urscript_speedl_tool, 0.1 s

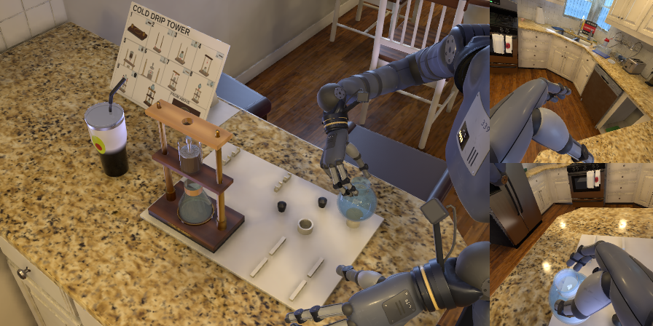R 274 954 938, 58 70 -42, -59 0 -81, 57, tips 15 10 125, 24 83 126, 6 81 126, -10 40 66, -21 39 59. L 105 672 438, -63 59 51, 66 5 75, 96, tips 15 12 123, 21 -106 124, 4 -106 125, -13 -107 122, -28 -104 102. Base. Camera 1110, 0 69 73, 100 0 0

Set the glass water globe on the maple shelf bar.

speedl(in_tool([-0.002, 0.002, 0.007, 0.00, 0.00, 0.00]), a=5) # right
rq_move(125) # right
set_thumb([0.000, 0.012, 0.000]) # right
set_index([0.000, -0.014, 0.000]) # right
set_middle([0.000, -0.021, 0.000]) # right
set_ring([0.000, 0.000, 0.000]) # right
set_little([0.000, 0.000, 0.000]) # right
speedl(in_tool([0.000, 0.000, 0.000, 0.00, 0.00, 0.00]), a=5) # left
rq_move(0) # left
set_thumb([0.000, 0.000, 0.000]) # left
set_index([0.000, 0.000, 0.000]) # left
set_middle([0.000, 0.000, 0.000]) # left
set_ring([0.000, 0.000, 0.000]) # left
set_little([0.000, 0.000, 0.000]) # left
set_base([0.000, 0.000, 0.00])
